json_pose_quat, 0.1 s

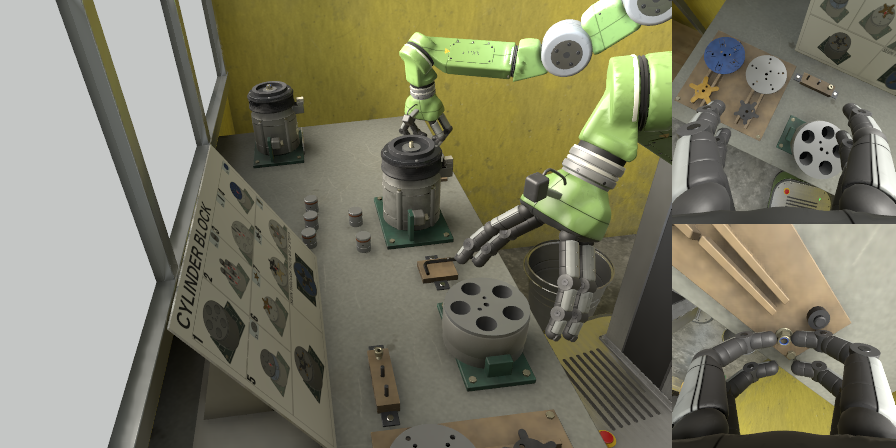R 362 -450 9, -13 -11 -99, 62 -78 0, 14, tips 18 -14 130, 18 15 130, -18 15 130, -18 -14 131. L 591 289 199, 54 9 -84, 21 -98 3, 126, tips 18 74 147, 18 -74 147, -18 -74 147, -18 74 147. Base. Camera 899 689 637, -19 -80 -57, -96 29 -8
{"right": {"position": [0.362, -0.450, 0.009], "rotation": [0.028, 0.941, 0.327, -0.082], "gripper": 0.014, "thumb": [0.018, -0.014, 0.130], "index": [0.018, 0.015, 0.130], "middle": [-0.018, 0.015, 0.130], "ring": [-0.018, -0.014, 0.131]}, "left": {"position": [0.591, 0.289, 0.199], "rotation": [0.017, -0.953, -0.107, -0.284], "gripper": 0.126, "thumb": [0.018, 0.074, 0.147], "index": [0.018, -0.074, 0.147], "middle": [-0.018, -0.074, 0.147], "ring": [-0.018, 0.074, 0.147]}, "base": [0.000, 0.000, 0.000]}

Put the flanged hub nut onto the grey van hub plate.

{"right": {"position": [0.362, -0.450, 0.008], "thumb": [0.018, -0.016, 0.130], "index": [0.018, 0.016, 0.130], "middle": [-0.018, 0.012, 0.130], "ring": [-0.018, -0.009, 0.131]}, "left": {"position": [0.591, 0.288, 0.199]}}
